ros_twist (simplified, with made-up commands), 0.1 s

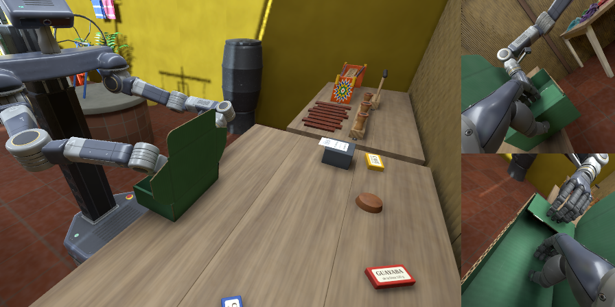R 634 -39 798, 0 -1 -100, 7 100 -1, 30, tips 15 23 125, 21 67 125, 4 68 125, -12 69 121, -27 72 109. L 607 93 851, -4 -42 -91, 9 90 -42, 53, tips 15 -14 124, 21 -82 126, 4 -82 125, -12 -77 122, -28 -79 109. Base. Camera 1078 -469 1334, -41 74 -53, 87 49 1

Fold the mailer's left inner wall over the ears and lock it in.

right_twist: {linear: {x: 0.000, y: 0.000, z: 0.000}, angular: {x: 0.00, y: 0.00, z: 0.00}}
right_gripper: {position: 0.028}
right_thumb: {thumb_x: 0.000, thumb_y: 0.000, thumb_z: 0.000}
right_index: {index_x: 0.000, index_y: 0.000, index_z: 0.000}
right_middle: {middle_x: 0.000, middle_y: 0.000, middle_z: 0.000}
right_ring: {ring_x: 0.000, ring_y: 0.000, ring_z: 0.000}
right_little: {little_x: 0.000, little_y: 0.000, little_z: 0.000}
left_twist: {linear: {x: 0.000, y: 0.000, z: 0.000}, angular: {x: 0.00, y: 0.00, z: 0.00}}
left_gripper: {position: 0.050}
left_thumb: {thumb_x: 0.000, thumb_y: 0.000, thumb_z: 0.000}
left_index: {index_x: 0.000, index_y: 0.000, index_z: 0.000}
left_middle: {middle_x: 0.000, middle_y: 0.000, middle_z: 0.000}
left_ring: {ring_x: 0.000, ring_y: 0.000, ring_z: 0.000}
left_little: {little_x: 0.000, little_y: 0.000, little_z: 0.000}
cmd_vel: {linear: {x: 0.000, y: 0.000}, angular: {z: 0.00}}
